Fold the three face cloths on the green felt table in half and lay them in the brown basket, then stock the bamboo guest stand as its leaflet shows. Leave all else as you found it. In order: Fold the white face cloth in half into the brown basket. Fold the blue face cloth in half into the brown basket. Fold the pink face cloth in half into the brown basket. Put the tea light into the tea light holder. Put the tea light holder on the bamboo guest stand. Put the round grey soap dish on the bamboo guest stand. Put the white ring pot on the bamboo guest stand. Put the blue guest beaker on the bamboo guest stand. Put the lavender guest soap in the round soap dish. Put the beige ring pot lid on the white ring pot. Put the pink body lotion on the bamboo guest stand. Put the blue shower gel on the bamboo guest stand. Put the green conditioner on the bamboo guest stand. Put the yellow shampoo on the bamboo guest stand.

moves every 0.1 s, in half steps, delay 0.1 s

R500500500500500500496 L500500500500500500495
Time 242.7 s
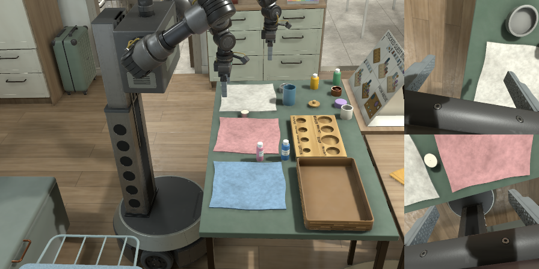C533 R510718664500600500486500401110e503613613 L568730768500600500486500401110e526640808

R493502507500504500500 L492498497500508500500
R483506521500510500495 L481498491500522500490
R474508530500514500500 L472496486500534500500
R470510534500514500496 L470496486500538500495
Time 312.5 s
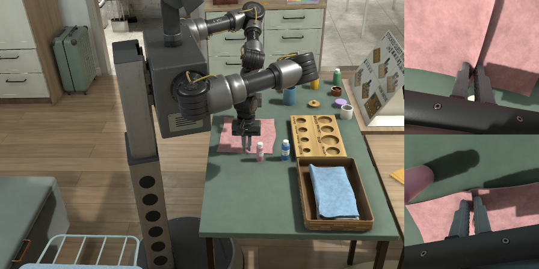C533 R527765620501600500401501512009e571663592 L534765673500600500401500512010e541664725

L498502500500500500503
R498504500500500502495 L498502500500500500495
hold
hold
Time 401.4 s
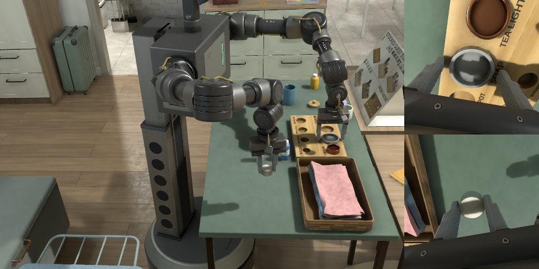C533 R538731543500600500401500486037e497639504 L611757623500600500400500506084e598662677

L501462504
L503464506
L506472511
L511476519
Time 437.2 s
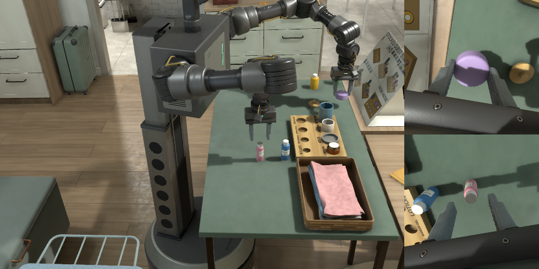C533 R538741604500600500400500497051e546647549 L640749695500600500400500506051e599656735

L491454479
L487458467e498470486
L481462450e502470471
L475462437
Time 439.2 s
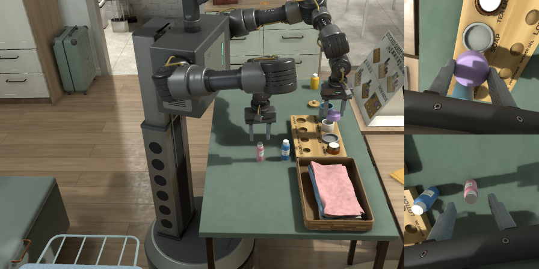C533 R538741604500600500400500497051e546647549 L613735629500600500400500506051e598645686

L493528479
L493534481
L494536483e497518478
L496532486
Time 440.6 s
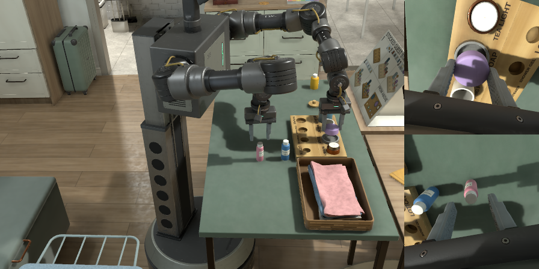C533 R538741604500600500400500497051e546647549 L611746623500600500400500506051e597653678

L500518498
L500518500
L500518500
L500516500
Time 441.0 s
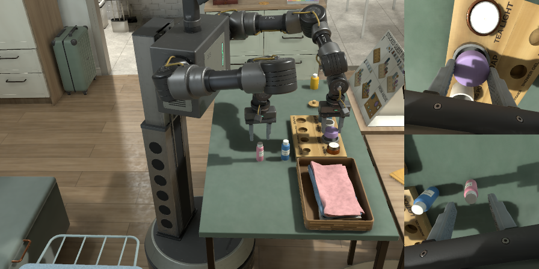C533 R538741604500600500400500497051e546647549 L611750622500600500400500506051e597655677

L498514500
L500510500
L500508500
hold
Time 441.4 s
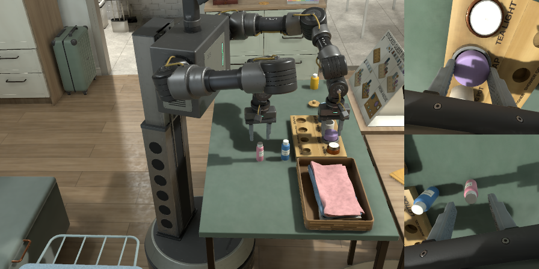C533 R538741604500600500400500497051e546647549 L611753622499600500400500506051e598658677

hold
hold
L500502500
L500504500
L500506500
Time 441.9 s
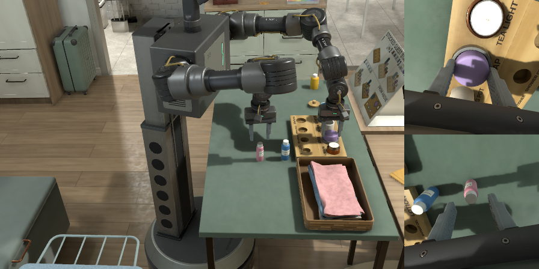C533 R538741604500600500400500497051e546647549 L611754622500600500400500506051e598658676

L498508500
L498508500
hold
L500502500
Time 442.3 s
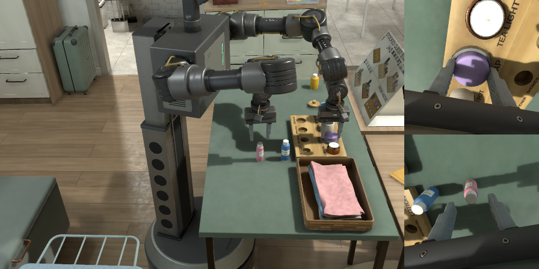C533 R538741604500600500400500497051e546647549 L611755622500600500400500506051e598659676

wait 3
L500500500
L500502500
hold
L500504500
hold
hold
L500502500500500500517
L500500500
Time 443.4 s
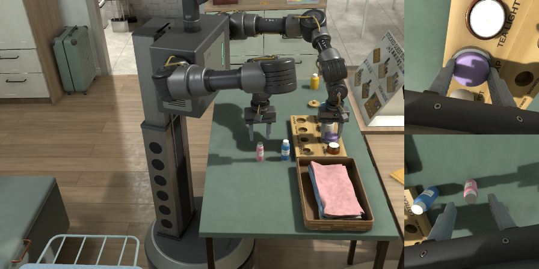C533 R538741604500600500400500497051e546647549 L611756622500600500400500506051e598660676

hold
hold
hold
hold
hold
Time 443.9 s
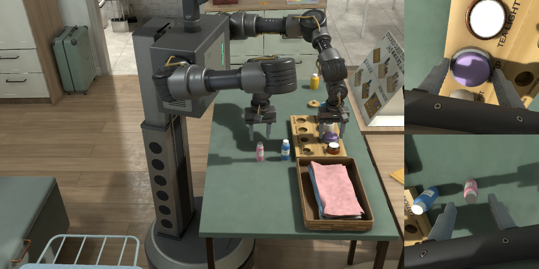C533 R538741604500600500400500497051e546647549 L611756622500600500400500506068e598660676

L500490500
L500480502
L498466502
L496460503
L498456500
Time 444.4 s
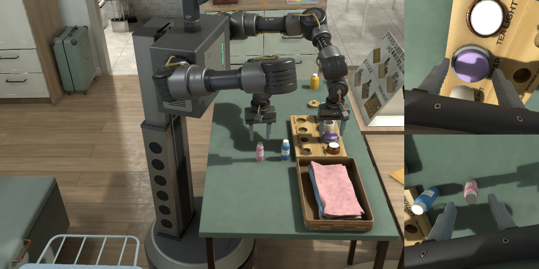C533 R538741604500600500400500497051e546647549 L611752623500600500400500506068e598657677

L499456504
L496462513
L495466525500500500497
L494468541e506468542
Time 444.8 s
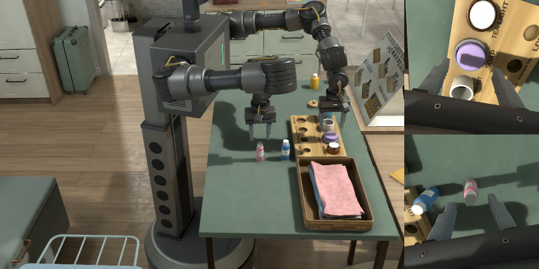C533 R538741604500600500400500497051e546647549 L610744624500600500400500506068e598652679

L494468555
L493470568
L494474574500500500497
L494480576
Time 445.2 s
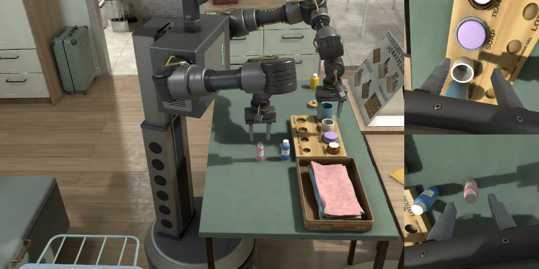C533 R538741604500600500400500497051e546647549 L609737634500600500400500506065e599646690

L496488573500500500496
L500494571
L500498571
L502502574e497494567
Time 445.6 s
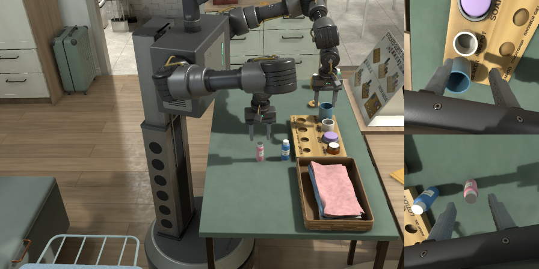C533 R538741604500600500400500497051e546647549 L608734649501600499400501506058e601644706

L503502576502500502497
L503502578
L503504578500500500500
L503504578
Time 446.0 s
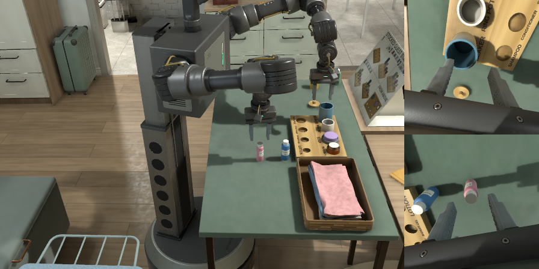C533 R538741604500600500400500497051e546647549 L609735664500600500400500506055e600643720

L503504576500500500497
L504504572
L503506566e482502559
L502508560e483502549
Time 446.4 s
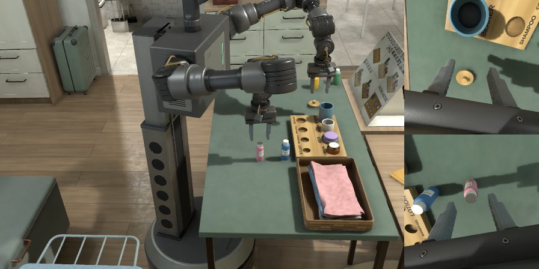C533 R538741604500600500400500497051e546647549 L610736680500600500400500506052e597645735

L503508552500500500497
L502516544
L502526540502500500497
L501542538
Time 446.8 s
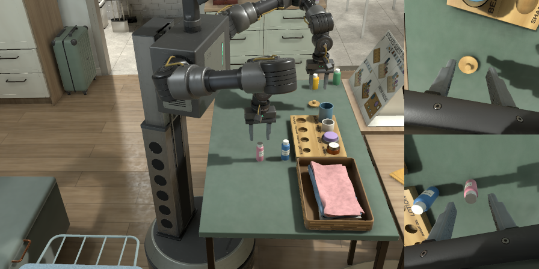C533 R538741604500600500400500497051e546647549 L611738691500600499400500506049e594646745

L501552536500500500497
L500558532
L502556528
L501544520
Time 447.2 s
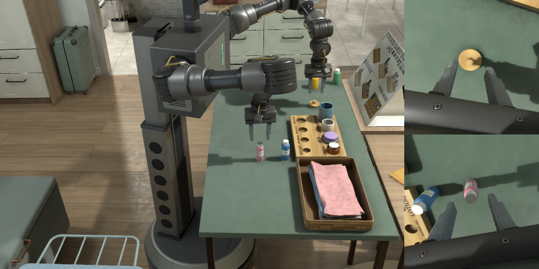C533 R538741604500600500400500497051e546647549 L611747698500600500400500506043e593652750

L500530512
L499514506
hold
hold
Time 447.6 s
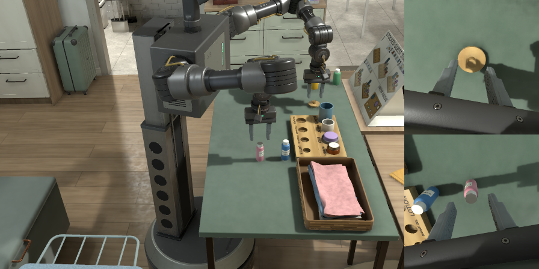C533 R538741604500600500400500497051e546647549 L611754701500600500400500506043e593657752

hold
hold
L500500498
hold
L500500498
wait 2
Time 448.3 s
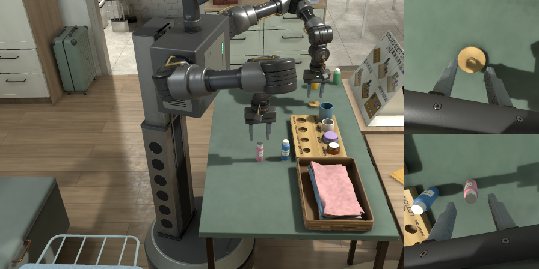C533 R538741604500600500400500497051e546647549 L611754701500600500400500506043e593657752

hold
L500506500500500500497
L500516500
L500526498e505508493
L500532498500500500497
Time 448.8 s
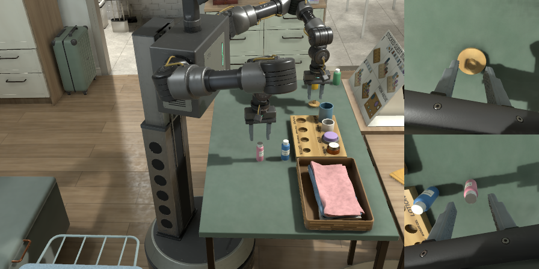C533 R538741604500600500400500497051e546647549 L611756701500600500400500506040e593658751

L500528500
L498522500500500500497
L498512500
hold
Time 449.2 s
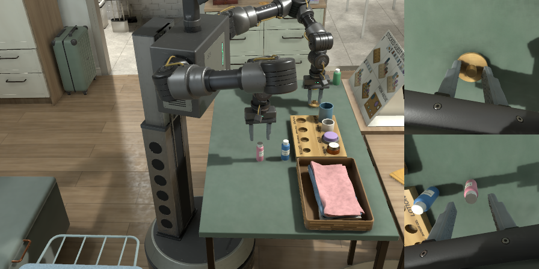C533 R538741604500600500400500497051e546647549 L611762701500600500400500506034e594660750

hold
L500500500500500500495
hold
L500500500500500500495
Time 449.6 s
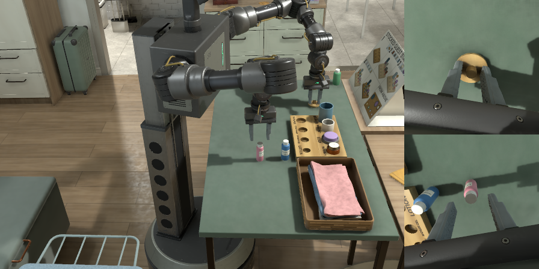C533 R538741604500600500400500497051e546647549 L611762701500600500400500506029e594661750

hold
L500498500500500500495
hold
L500500500500500500495
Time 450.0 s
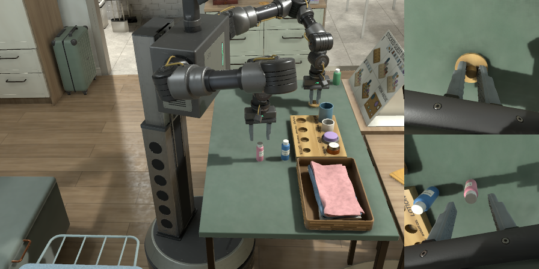C533 R538741604500600500400500497051e546647549 L611762701500600500400500506019e594661750

L500500500
L500500500500500500495
hold
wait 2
L500492498
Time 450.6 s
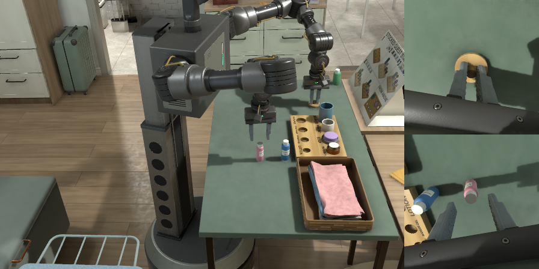C533 R538741604500600500400500497051e546647549 L611762701500600500400500506015e594661750

L499480496
L501464494
L499454494
L499446492
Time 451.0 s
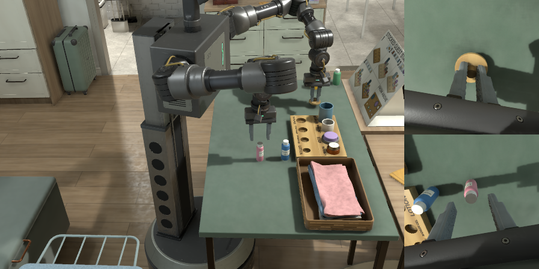C533 R538741604500600500400500497051e546647549 L611757700500600500400500506015e594659750

L500440488
L502442486e497460492
L502448484
L501454478
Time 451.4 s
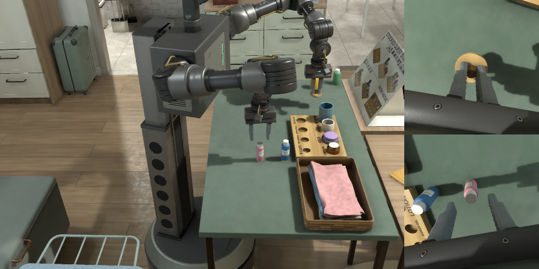C533 R538741604500600500400500497051e546647549 L611746697500600500400500506015e593652750

L500460470
L500462460
L501462449
L500464439
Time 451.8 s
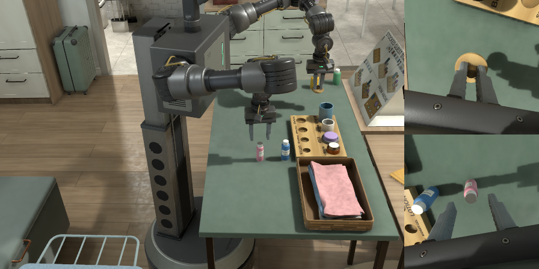C533 R538741604500600500400500497051e546647549 L611737691500600500400500506015e594647746

L501468433
L500476431
L500484431e513482436
L500494431
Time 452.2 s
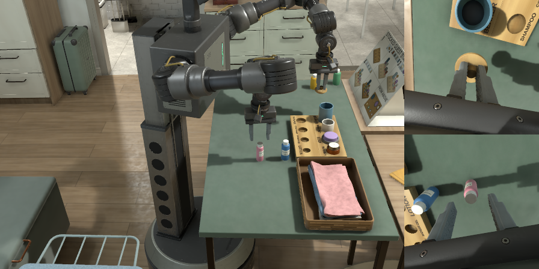C533 R538741604500600500400500497051e546647549 L611732677500600500400500506015e597642735

L502498427
L503502421
L503502417
L503502417
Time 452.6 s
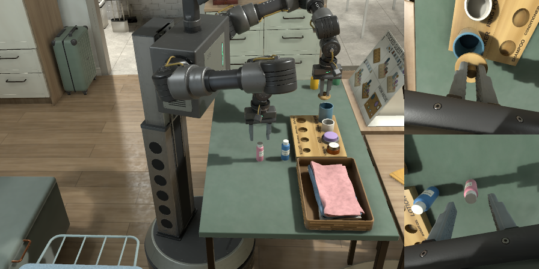C533 R538741604500600500400500497051e546647549 L612731662499600500400499506015e599641720

L503502423
L503504435
L501506451
L500510468e499502464
